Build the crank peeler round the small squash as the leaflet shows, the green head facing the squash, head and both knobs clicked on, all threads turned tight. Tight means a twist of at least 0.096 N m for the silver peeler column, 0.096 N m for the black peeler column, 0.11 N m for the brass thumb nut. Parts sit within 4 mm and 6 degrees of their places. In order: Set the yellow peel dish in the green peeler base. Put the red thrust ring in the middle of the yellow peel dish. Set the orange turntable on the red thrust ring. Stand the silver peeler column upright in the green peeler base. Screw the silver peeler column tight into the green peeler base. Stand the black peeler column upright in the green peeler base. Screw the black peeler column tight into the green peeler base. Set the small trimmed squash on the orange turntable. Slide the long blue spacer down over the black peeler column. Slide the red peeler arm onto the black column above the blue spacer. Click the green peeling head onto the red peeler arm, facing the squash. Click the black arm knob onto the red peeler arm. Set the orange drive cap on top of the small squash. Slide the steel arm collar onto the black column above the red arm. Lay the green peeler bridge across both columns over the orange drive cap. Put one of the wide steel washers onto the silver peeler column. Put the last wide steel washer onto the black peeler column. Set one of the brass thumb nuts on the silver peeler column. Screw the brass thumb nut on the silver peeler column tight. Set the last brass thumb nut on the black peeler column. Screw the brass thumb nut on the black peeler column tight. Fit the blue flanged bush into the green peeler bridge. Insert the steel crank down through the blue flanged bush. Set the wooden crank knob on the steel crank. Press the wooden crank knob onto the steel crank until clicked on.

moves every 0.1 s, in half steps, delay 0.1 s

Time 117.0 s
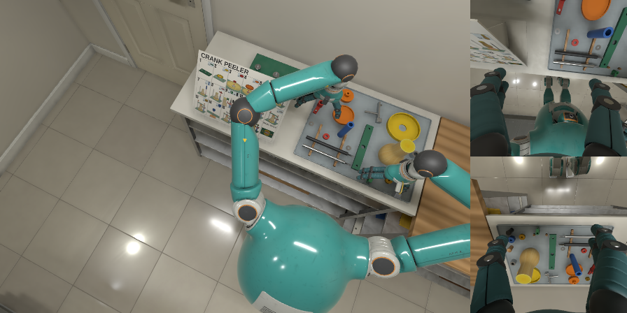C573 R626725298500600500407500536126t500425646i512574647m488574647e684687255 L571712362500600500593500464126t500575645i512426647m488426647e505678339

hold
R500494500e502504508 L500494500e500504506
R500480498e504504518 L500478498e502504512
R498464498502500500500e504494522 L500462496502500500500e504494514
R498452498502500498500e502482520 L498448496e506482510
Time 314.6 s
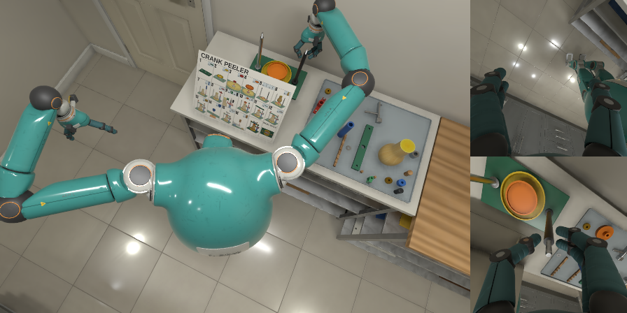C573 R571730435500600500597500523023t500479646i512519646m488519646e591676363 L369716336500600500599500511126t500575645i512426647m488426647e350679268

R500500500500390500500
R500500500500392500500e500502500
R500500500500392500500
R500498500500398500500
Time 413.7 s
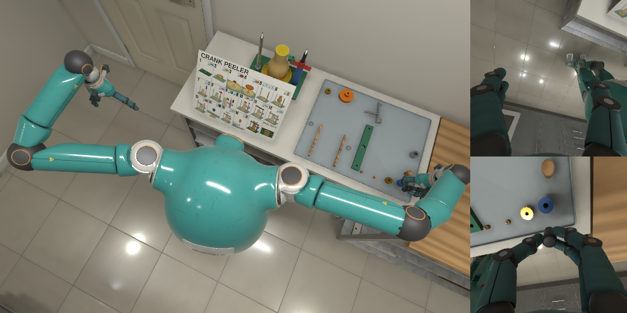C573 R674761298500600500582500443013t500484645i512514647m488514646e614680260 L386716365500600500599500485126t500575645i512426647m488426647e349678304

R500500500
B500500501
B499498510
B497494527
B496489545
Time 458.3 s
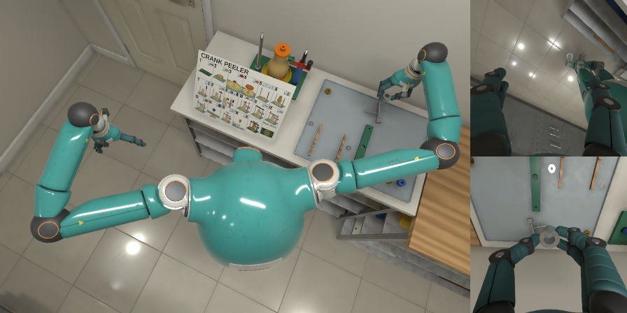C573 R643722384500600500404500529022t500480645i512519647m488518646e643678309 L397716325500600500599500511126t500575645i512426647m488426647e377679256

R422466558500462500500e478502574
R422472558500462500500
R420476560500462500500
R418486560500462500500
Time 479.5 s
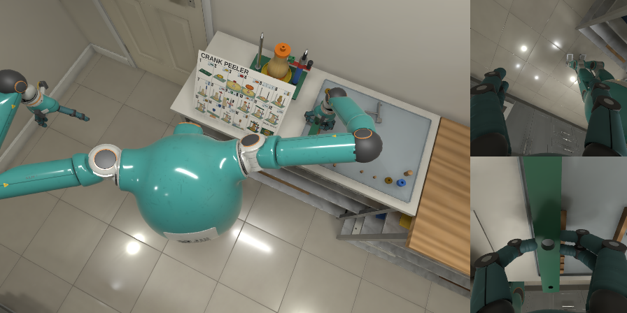C573 R590770374500600500592500461028t500476629i512522631m488522630e586671311 L342716349500600500599500510126t500575645i512426647m488426647e322679280

R510412530500470500500
R512400534500466500500
R510398536500464500500
R506400538500462500500
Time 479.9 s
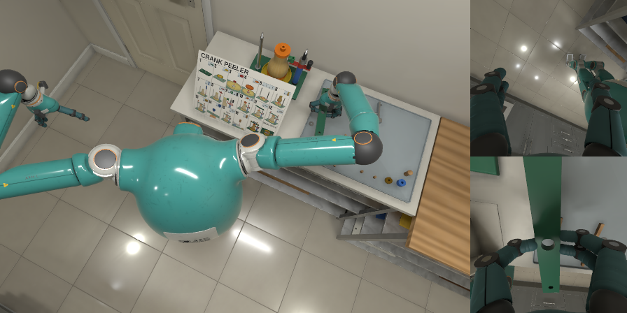C573 R592752380500600500598500481028t500476629i512522631m488522630e586670309 L341716349500600500599500510126t500575645i512426647m488426647e322679280

R498404540500462500500
R490414544500462500500
R480426546500462500500
R470436548500462500500
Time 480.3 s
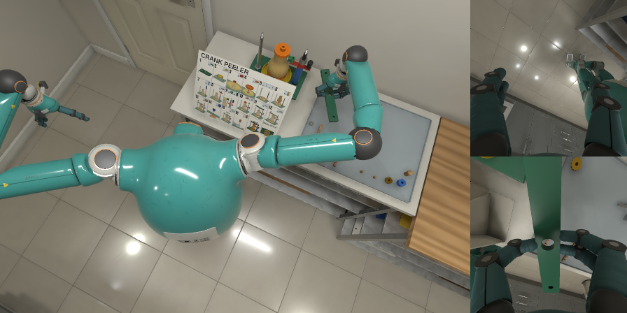C573 R592731389500600500600500510028t500476629i512522631m488522630e587671314 L341716349500600500599500510126t500575645i512426647m488426647e322678280

R462444550500462500500
R450456554500462500500
R440466558500462500500
R430478560500462500500
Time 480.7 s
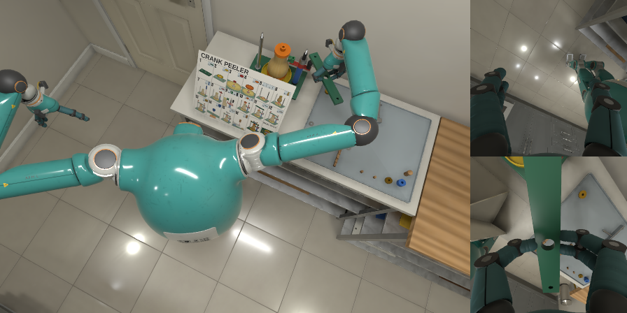C573 R583719400500600500593501538028t500476629i512522631m488522630e588676327 L341716349500600500599500510126t500575645i512426647m488426647e322678280

R422486562500462498500
R414492564502464498500e478518586
R410496564502464500500i500488494e472512584
R410496562500464500500
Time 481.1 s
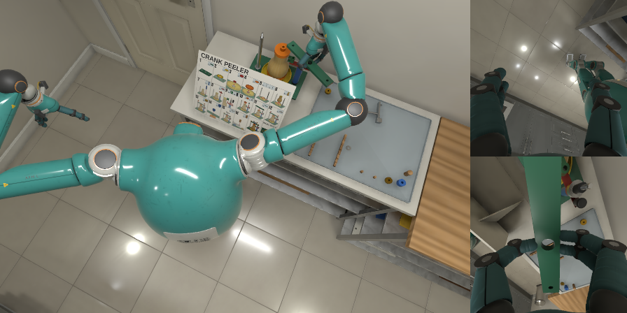C573 R566716414500600500578500562028t500476629i512522631m488522630e585681346 L342716349500600500599500510126t500575645i512426647m488426647e322678280

R410504562498464500500
R416496560502466502500e454502574
R422500554502468500500e452492564
R434498546500472500500e456486548
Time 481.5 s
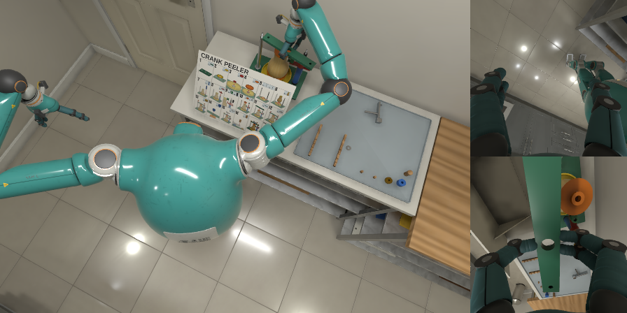C573 R547716427500600499559501581028t500476629i512521630m488521630e576683364 L341716349500600500599500510126t500575645i512426647m488426647e322678280

R446500536500478500500e462486538
R464496526502486500500
R478498516502492500500
R488500508500496502500
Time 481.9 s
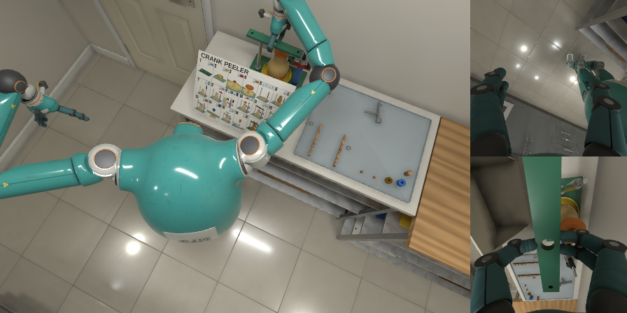C573 R535716436500600500544500590028t500476629i512521630m488521630e567681373 L341716349500600500599500510126t500575645i512426647m488426647e322678280

R492500506500496502500
hold
R498498502
hold
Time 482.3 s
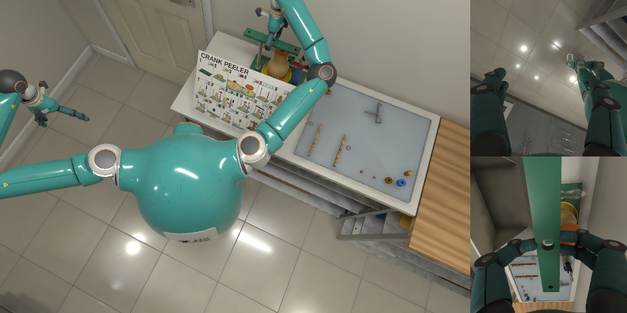C573 R533716437500600500541500591028t500476629i512521630m488521630e566681374 L341716349500600500599500510126t500575645i512426647m488426647e322678280

hold
hold
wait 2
R518500510
R538500520500500498500
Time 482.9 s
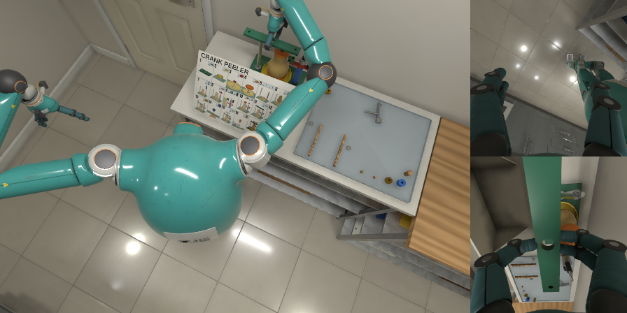C573 R533716437500600500541500591028t500476629i512521630m488521630e566681374 L341716349500600500599500510126t500575645i512426647m488426647e322678280

R550502526
R550504528
R546508526500498500500
R536514522
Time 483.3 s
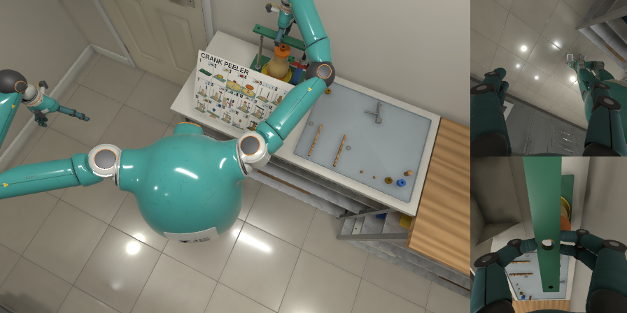C573 R544717443500600499541501591028t500476629i512521630m488521630e565681375 L341716349500600500599500510126t500575645i512426647m488426647e322678280

R520518512
R506518504500500498500
R500510500
R498504500
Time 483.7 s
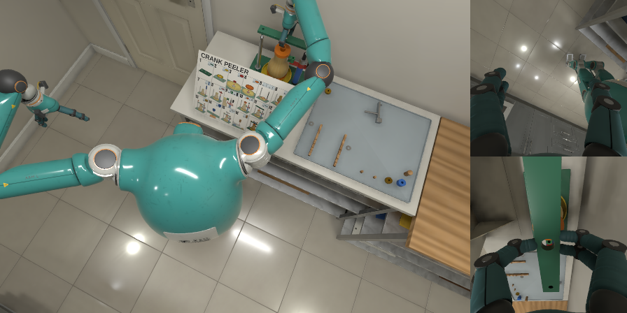C573 R548721445501600499541501591028t500476629i512521630m488521630e565683376 L341716349500600500599500510126t500575645i512426647m488426647e322678280

hold
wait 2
R500500498
R500502498
R500504500502502502500
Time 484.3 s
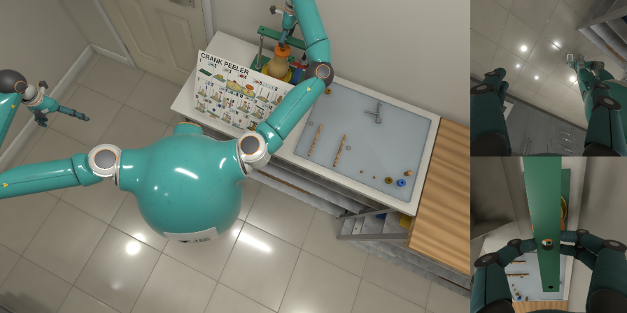C573 R548721445501600499541500591028t500476629i512521630m488521630e565683376 L341716349500600500599500510126t500575645i512426647m488426647e322678280

R500506500
R500506500500500500500
R500506500
R500508500
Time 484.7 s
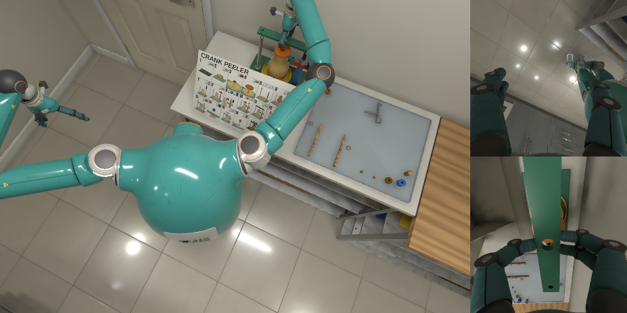C573 R548723445500600500541500591028t500476629i512521630m488521630e566684376 L341716349500600500599500510126t500575645i512426647m488426647e322678280

R500508498
R500508500
R500508500
R500508500
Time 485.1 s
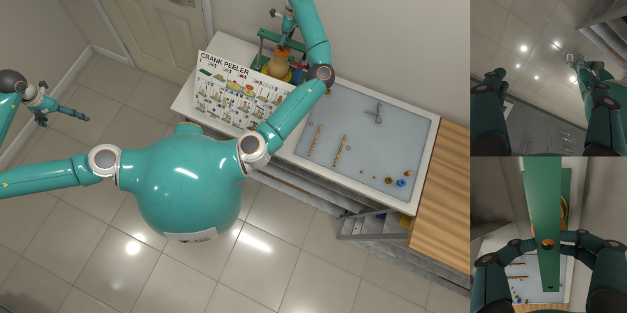C573 R548724445501600500541500591028t500476629i512521630m488521630e566685375 L341716349500600500599500510126t500575645i512426647m488426647e322678280

R500508500
R500508500
R500508500
R500508500
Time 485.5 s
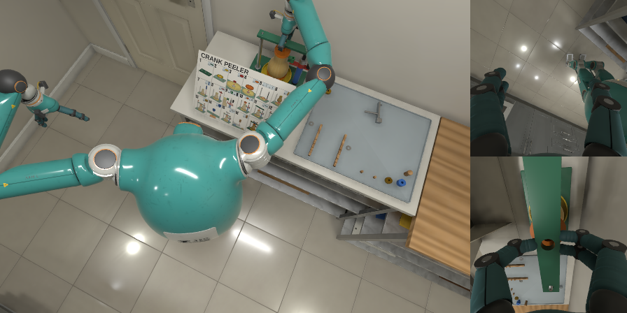C573 R548727445501600500541500591028t500476629i512521630m488521630e567686375 L341716349500600500599500510126t500575645i512426647m488426647e322678280

R498508500
R498506498
R500504498
R500502500
